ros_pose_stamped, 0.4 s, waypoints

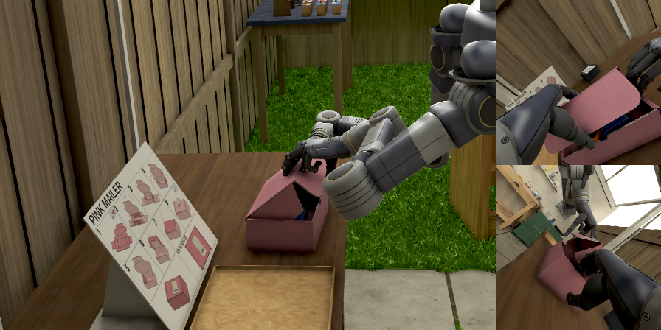R 453 -176 851, 32 63 -71, -3 75 66, 50, tips 15 14 124, 21 79 125, 4 79 125, -13 80 122, -28 82 109. L 439 -10 921, 41 -4 -91, -90 9 -42, 89, tips 15 4 125, 24 -100 126, 6 -100 125, -10 -41 60, -22 -40 55. Base. Camera 303 1637 1595, 16 -92 -36, -99 -14 -7
right_pose: {position: {x: 0.4531, y: -0.1755, z: 0.8511}, orientation: {x: 0.044, y: 0.923, z: 0.348, w: 0.157}}
right_gripper: {position: 0.0498}
right_thumb: {thumb_x: 0.0153, thumb_y: 0.0145, thumb_z: 0.1242}
right_index: {index_x: 0.0209, index_y: 0.0793, index_z: 0.1254}
right_middle: {middle_x: 0.0038, middle_y: 0.0794, middle_z: 0.1252}
right_ring: {ring_x: -0.0128, ring_y: 0.0800, ring_z: 0.1217}
right_little: {little_x: -0.0276, little_y: 0.0824, little_z: 0.1088}
left_pose: {position: {x: 0.4385, y: -0.0100, z: 0.9211}, orientation: {x: -0.655, y: 0.725, z: -0.158, w: 0.144}}
left_gripper: {position: 0.0890}
left_thumb: {thumb_x: 0.0149, thumb_y: 0.0042, thumb_z: 0.1253}
left_index: {index_x: 0.0239, index_y: -0.0999, index_z: 0.1260}
left_middle: {middle_x: 0.0063, middle_y: -0.0997, middle_z: 0.1253}
left_ring: {ring_x: -0.0097, ring_y: -0.0408, ring_z: 0.0605}
left_little: {little_x: -0.0217, little_y: -0.0403, little_z: 0.0546}
base: {forward: 0.0000, left: 0.0000, turn_left: 0.000}

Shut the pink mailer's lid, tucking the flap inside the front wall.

right_pose: {position: {x: 0.4534, y: -0.1764, z: 0.8434}, orientation: {x: 0.041, y: 0.928, z: 0.336, w: 0.154}}
right_gripper: {position: 0.0348}
right_thumb: {thumb_x: 0.0154, thumb_y: 0.0144, thumb_z: 0.1242}
right_index: {index_x: 0.0214, index_y: 0.0573, index_z: 0.1214}
right_middle: {middle_x: 0.0038, middle_y: 0.0795, middle_z: 0.1253}
right_ring: {ring_x: -0.0128, ring_y: 0.0799, ring_z: 0.1216}
right_little: {little_x: -0.0277, little_y: 0.0823, little_z: 0.1088}
left_pose: {position: {x: 0.4428, y: -0.0107, z: 0.9209}, orientation: {x: -0.649, y: 0.718, z: -0.186, w: 0.167}}
left_gripper: {position: 0.0814}
left_thumb: {thumb_x: 0.0149, thumb_y: -0.0015, thumb_z: 0.1255}
left_index: {index_x: 0.0239, index_y: -0.0979, index_z: 0.1269}
left_middle: {middle_x: 0.0063, middle_y: -0.0977, middle_z: 0.1263}
left_ring: {ring_x: -0.0098, ring_y: -0.0416, ring_z: 0.0600}
left_little: {little_x: -0.0216, little_y: -0.0405, little_z: 0.0535}
base: {forward: 0.0000, left: -0.0002, turn_left: 0.000}
